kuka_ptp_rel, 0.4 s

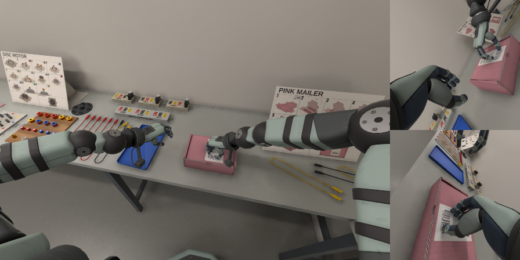R joints 121 9 31 98 1 -4 -55, 519 3 885, 1 1 -100, 52 85 1, 30, tips 12 18 105, 18 61 105, 3 61 105, -11 61 102. L joints 117 74 52 126 14 13 -85, 500 194 964, 35 -24 -91, -73 53 -42, 30, tips 12 -18 104, 17 -61 105, 4 -60 105, -10 -61 102. Torso joints 710. Base. Head 10 47. Camera 132 16 1443, 67 12 -73, 17 -98 0

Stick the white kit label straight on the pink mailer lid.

R: PTP_REL {A1 3.19, A2 1.14, A3 0.14, A4 3.05, A5 0.47, A6 -0.20, A7 0.75}
R: GRIP(30.3)
L: PTP_REL {A1 8.70, A2 -4.21, A3 0.72, A4 -12.03, A5 18.76, A6 -17.00, A7 3.26}
